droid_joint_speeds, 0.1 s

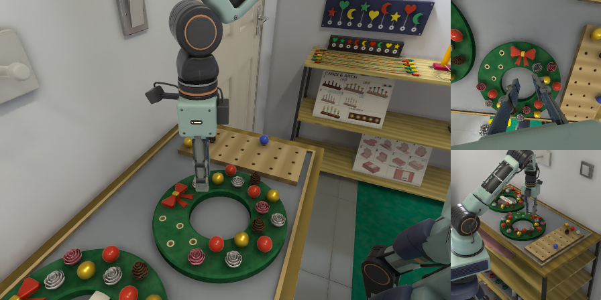R joints -10 49 37 92 -36 51 20, 476 312 106, 0 0 -100, 65 -76 0, 35. Torso joints 424. Base. Camera 173 592 471, 53 -61 -59, -75 -66 1

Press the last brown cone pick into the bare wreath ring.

[0.38, 0.06, -0.04, -0.14, 0.05, 0.05, -0.44, 0.75, 0.000, 0.000, 0.000, 0.00]
